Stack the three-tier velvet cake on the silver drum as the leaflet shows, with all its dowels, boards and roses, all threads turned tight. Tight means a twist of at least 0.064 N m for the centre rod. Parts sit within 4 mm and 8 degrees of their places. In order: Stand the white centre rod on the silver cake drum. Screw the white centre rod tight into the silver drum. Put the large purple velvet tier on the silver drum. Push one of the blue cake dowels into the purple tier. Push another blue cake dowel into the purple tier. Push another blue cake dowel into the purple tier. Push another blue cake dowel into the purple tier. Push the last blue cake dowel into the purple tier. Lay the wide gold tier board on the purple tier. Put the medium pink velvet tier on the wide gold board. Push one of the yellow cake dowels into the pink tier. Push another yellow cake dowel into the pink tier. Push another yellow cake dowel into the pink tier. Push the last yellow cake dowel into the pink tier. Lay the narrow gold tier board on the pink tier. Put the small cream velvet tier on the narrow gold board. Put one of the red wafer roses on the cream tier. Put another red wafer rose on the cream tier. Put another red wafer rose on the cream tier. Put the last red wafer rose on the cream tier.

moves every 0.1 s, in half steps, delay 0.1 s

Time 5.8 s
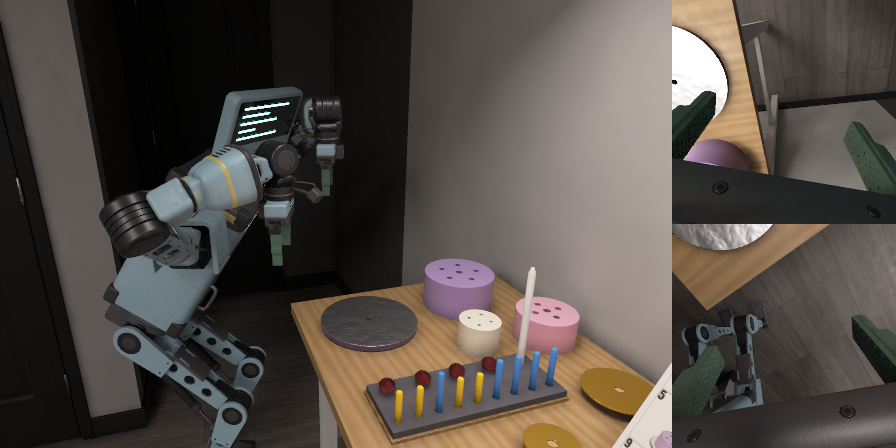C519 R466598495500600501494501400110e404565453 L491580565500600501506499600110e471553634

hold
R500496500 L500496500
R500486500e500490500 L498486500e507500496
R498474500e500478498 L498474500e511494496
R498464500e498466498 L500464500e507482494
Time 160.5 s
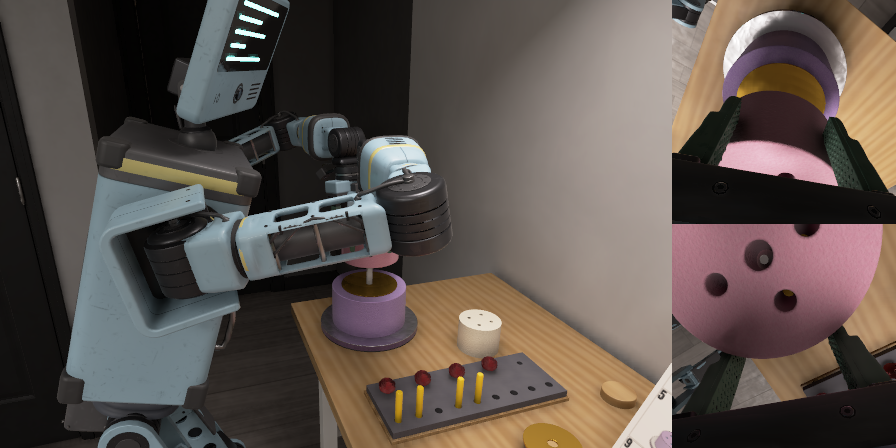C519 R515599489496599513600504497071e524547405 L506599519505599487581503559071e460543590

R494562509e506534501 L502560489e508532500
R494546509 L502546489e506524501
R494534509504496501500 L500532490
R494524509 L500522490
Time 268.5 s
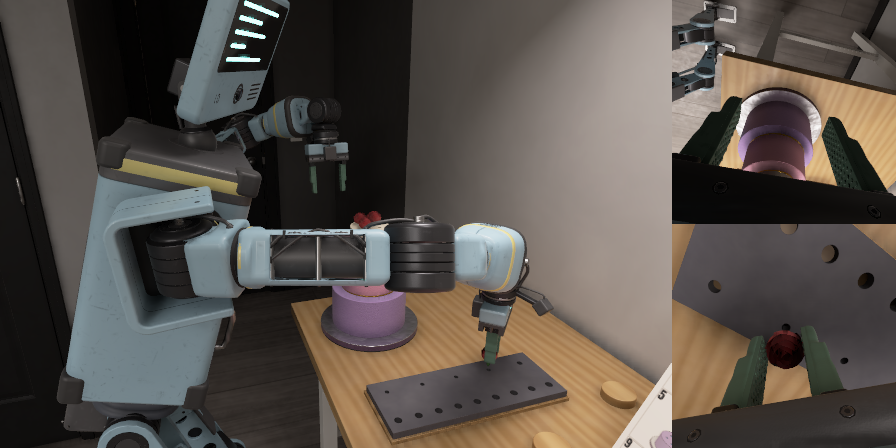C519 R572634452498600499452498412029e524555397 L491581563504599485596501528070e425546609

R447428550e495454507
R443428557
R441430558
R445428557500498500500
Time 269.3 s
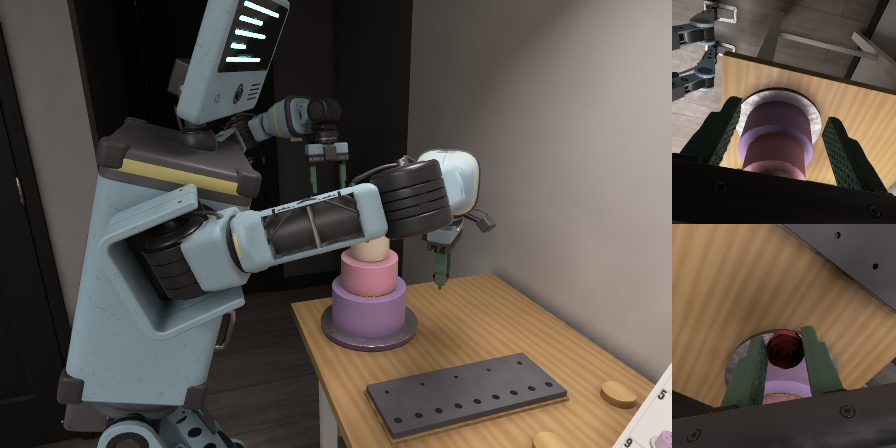C519 R549602475499600499454498411029e521536407 L491581563504599485596501528070e425546609

R443428557
R442430555
R444428555500498500500
R445430557e477460548
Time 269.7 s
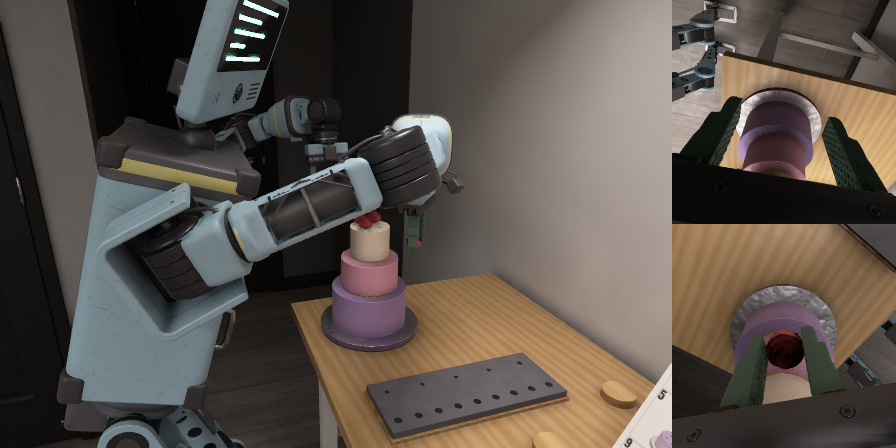C519 R536586488499600498455498411029e517527416 L491581563504599485596501528070e425546609

R444434555500498502500e472460551
R451448549
R461470539
R478500521
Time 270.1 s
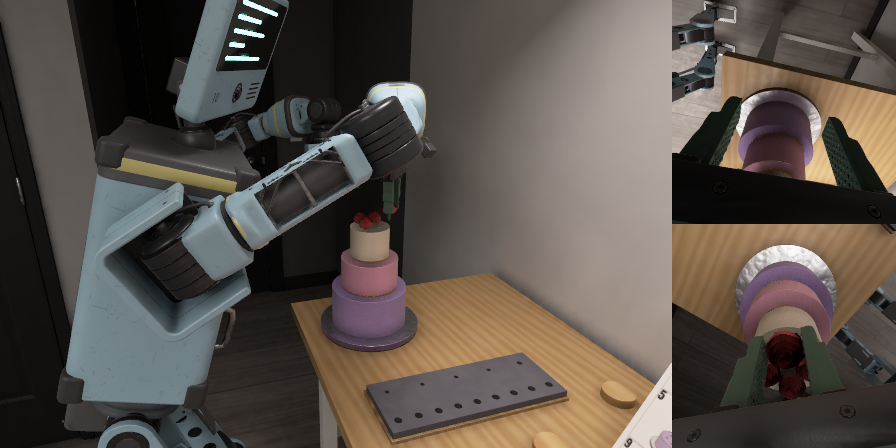C519 R525573500499600498456498410029e512521426 L491581563504599485596501528070e425545609

R493520508
R500520500
hold
R500500500
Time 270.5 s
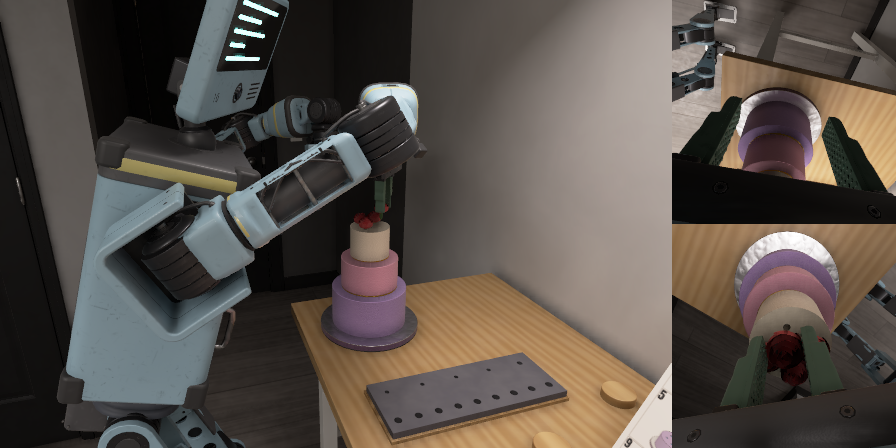C519 R523575501499600498456498410029e513522426 L491581563504599485596501528070e425545609

hold
R500502500
R498510500
R496518499
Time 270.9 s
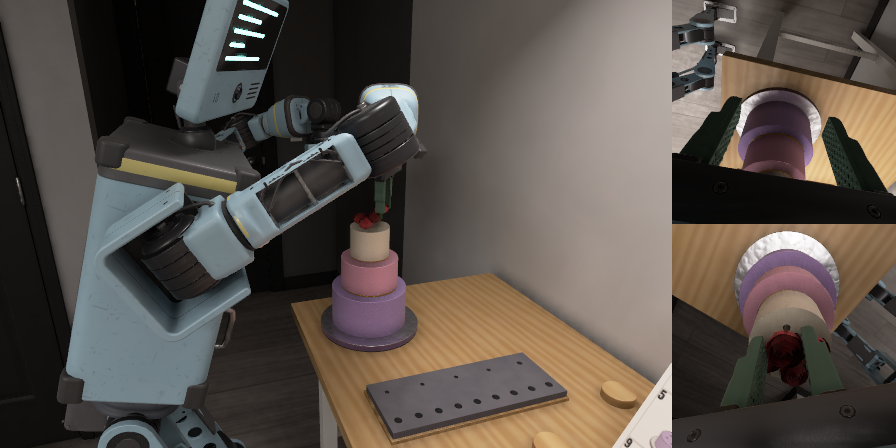C519 R523576501499600498456498410029e513523426 L491581563504599485596501528070e425545609

R498520498
R500518500
R500518500
R498520500
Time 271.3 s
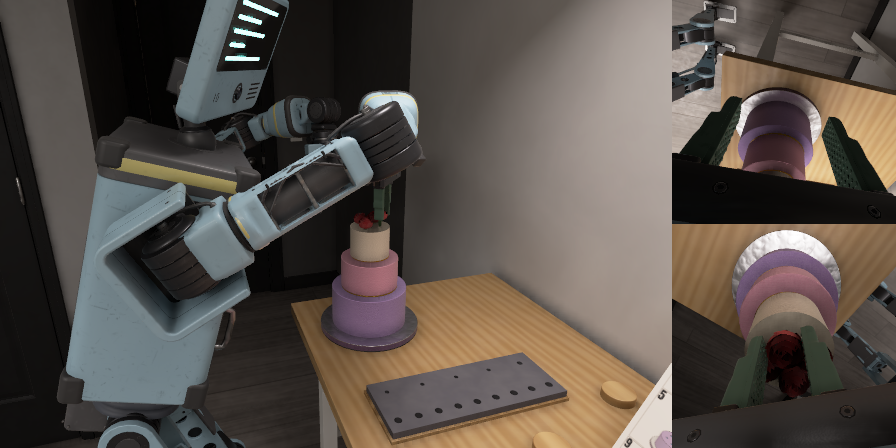C519 R522581501499600498456498410029e514524426 L491581563504599485596501528070e425545609

R500518500
R500514500
R500508500
hold
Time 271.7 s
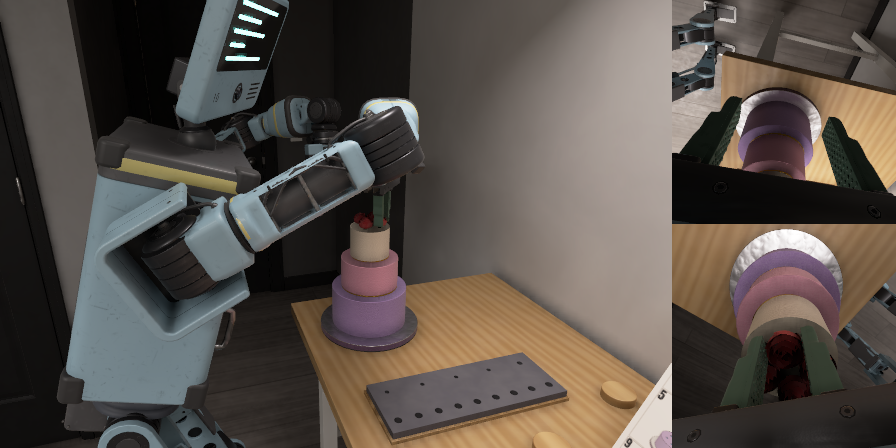C519 R522584501499600498456498410030e515526426 L491581563504599485596501528070e425545609

hold
hold
hold
R500500500500500500507
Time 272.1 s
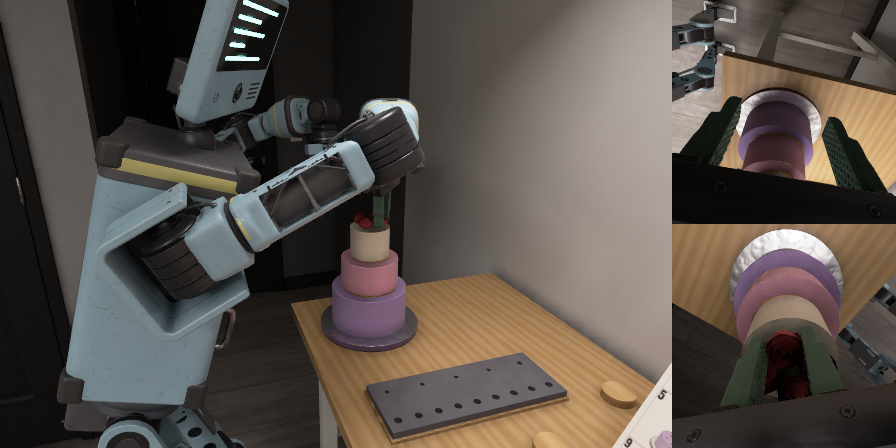C519 R522584501499600498456498410029e515526426 L491581563504599485596501528070e425545609

hold
hold
hold
hold
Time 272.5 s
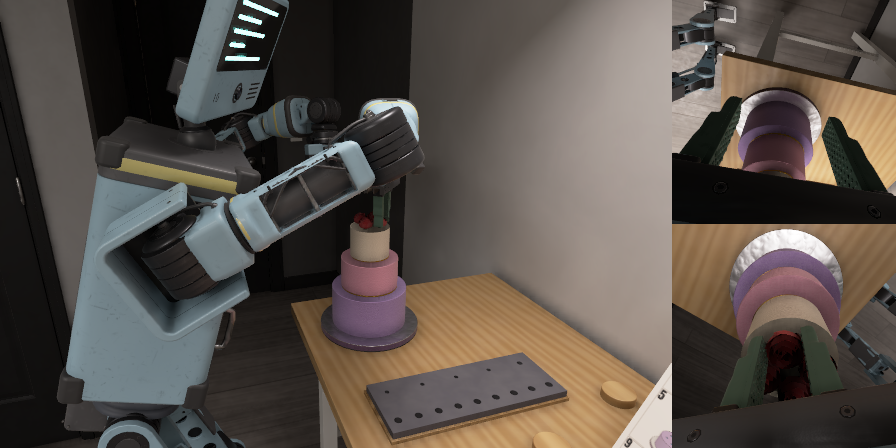C519 R522584501499600498456498410029e515526426 L491581563504599485596501528070e425545609

hold
hold
hold
hold
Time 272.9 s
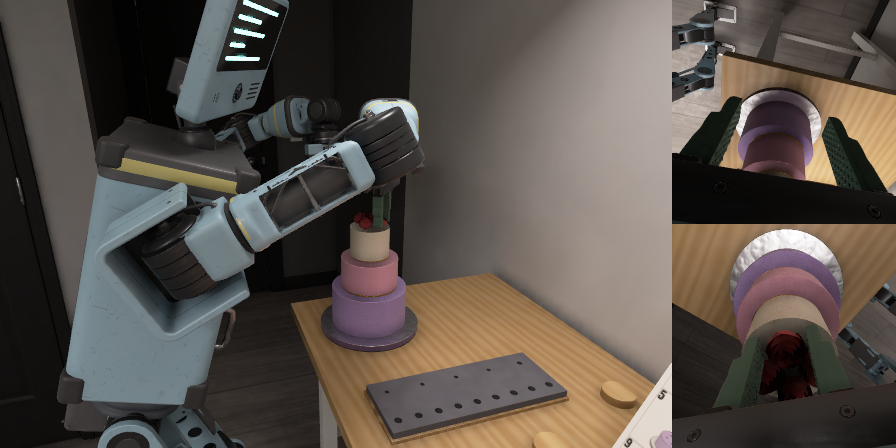C519 R522584501499600498456498410036e515526426 L491581563504599485596501528070e425545609

hold
hold
hold
R500484500
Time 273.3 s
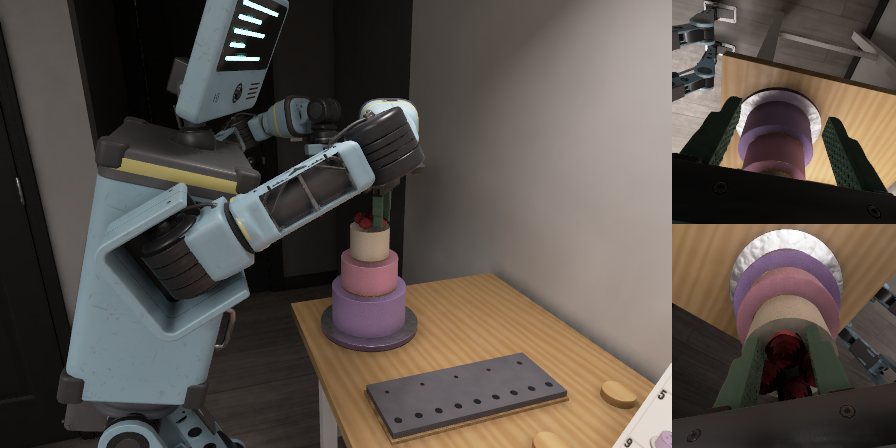C519 R522584501499600498456498410036e515526426 L491581563504599485596501528070e425545609

R501466496500500500533
R505452474e491474475
R510450451e493472450
R515466425e499480429
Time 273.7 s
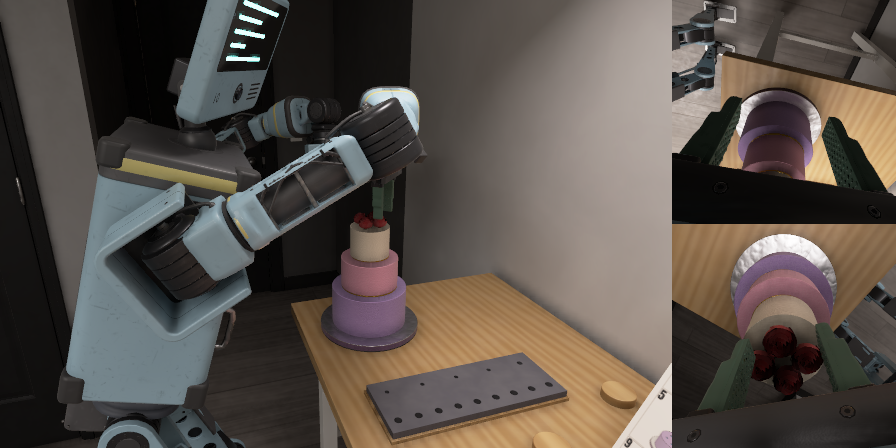C519 R523574496499600498456498410068e514521420 L491581563504599485596501528070e425546609

R517486406
R519498398
R519498398
R516498404
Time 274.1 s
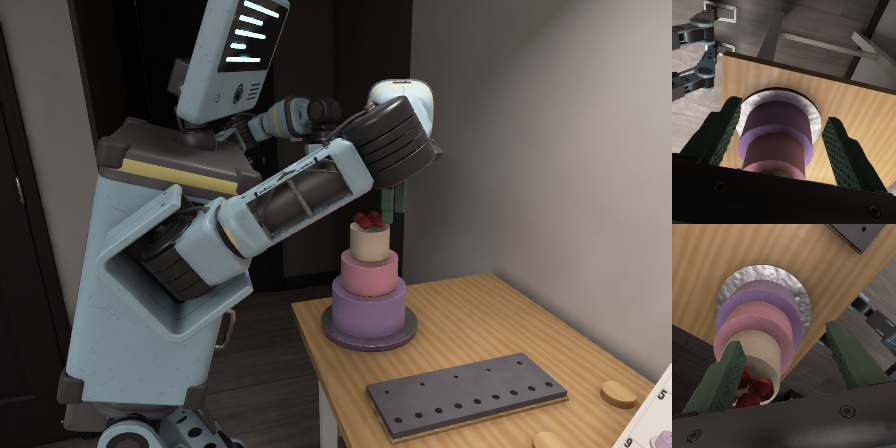C519 R527572474499600499456498410069e514521399 L491581563504599485596501528070e425546609

R515498415e488504423
R511498438e488502445
R508498459
R504500481
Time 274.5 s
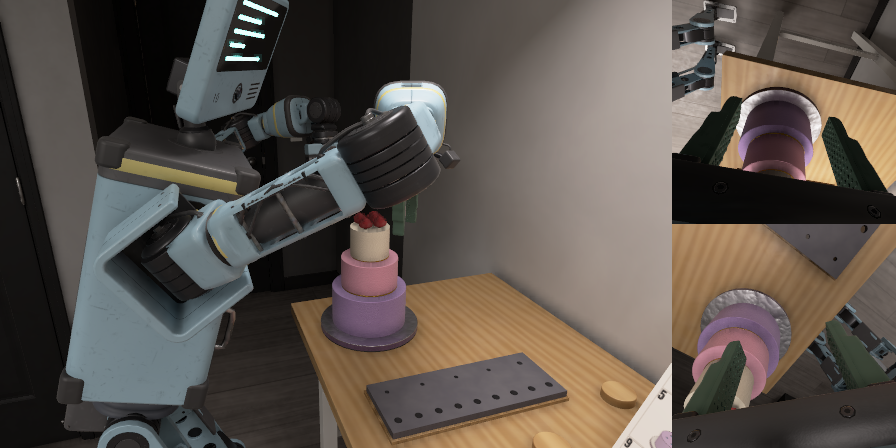C519 R529572460499600499456498410069e512523386 L491581563504599485596501528070e424545609

hold
hold
hold
hold
